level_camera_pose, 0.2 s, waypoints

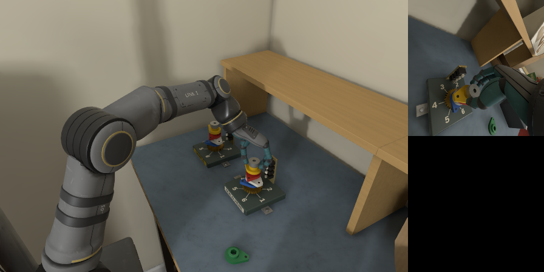R 112 466 570, 0 100 0, 90 0 -43, 28, tips 8 19 104, 21 58 105, 4 60 105. Base. Camera 584, -2 55 83, 100 4 0
R528616392500600500590500457028t500500500i500500500m500500500 B500500500

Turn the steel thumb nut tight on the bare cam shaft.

R528616392500600500600500495026t505504500i499496500m501497500
